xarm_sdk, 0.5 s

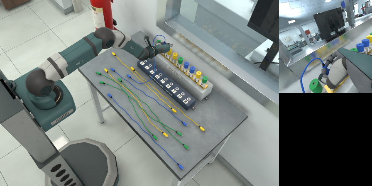R 851 27 972, 69 57 -45, 63 -78 -2, 4, tips 20 34 106, 18 60 108, 6 45 63. Base. Camera -37 -758 2125, 37 43 -82, 75 -66 -1
arm.set_servo_cartesian([850.7, 26.8, 972.2, -177.3, -63.2, 36.7])
arm.set_gripper_position(35)
arm.move_thumb(19.8, 33.8, 106.5)
arm.move_index(18.2, 60.4, 108.4)
arm.move_middle(6.3, 45.1, 62.7)
base.move(0.0, 0.0, 0.0)

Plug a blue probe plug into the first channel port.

arm.set_servo_cartesian([849.5, 25.6, 974.0, -177.1, -63.2, 36.7])
arm.set_gripper_position(114)
arm.move_thumb(17.3, 27.1, 106.1)
arm.move_index(17.2, 66.4, 107.4)
arm.move_middle(6.3, 44.1, 72.5)
base.move(0.1, 0.0, 0.0)
